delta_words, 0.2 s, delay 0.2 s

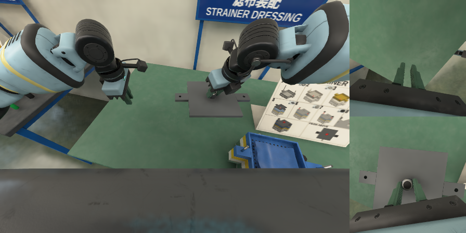R 147 307 327, -11 94 33, 94 0 33, 27. L -174 323 313, 1 99 15, 1 15 -99, 16. Base. Head 0 54. Camera 568, 0 81 58, 100 0 0

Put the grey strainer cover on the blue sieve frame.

R up 2 near 1 tipaway 0 close 27 L near 1 tipaway 0 B438440432 E500500
